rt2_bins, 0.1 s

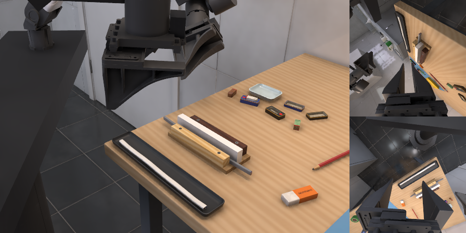R 334 -273 220, -6 4 -100, 2 100 4, 75. L 446 6 109, -4 -91 -41, 51 33 -79, 19. Camera 400 -756 474, 4 85 -53, 100 -4 0

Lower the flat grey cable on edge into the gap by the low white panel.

0 128 128 128 128 128 128 0 127 128 127 129 129 128 192
